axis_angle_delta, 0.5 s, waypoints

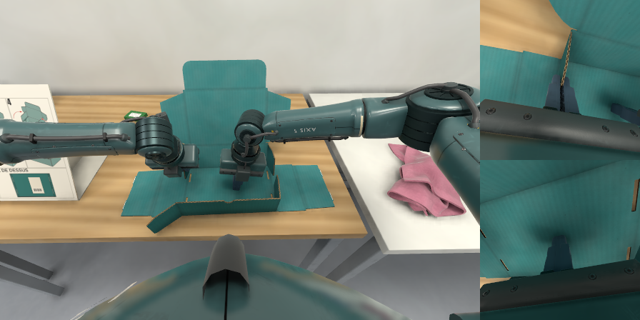R 449 -10 15, 1 16 -99, -1 -99 -16, 0. L 482 133 64, 46 -1 -89, -1 -100 0, 3. Base. Head -3 47. Camera 107 -4 480, 69 -3 -72, -5 -100 0

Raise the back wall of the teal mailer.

right position: 0.0 -0.1 -1.4; rotation: -0.19 0.21 -0.96 0.4
left position: -1.5 -0.1 -2.1; rotation: -0.02 -0.97 -0.23 1.8; gripper: 0.5
base: 0.0 0.0 0.0
head: -0.1 -0.1
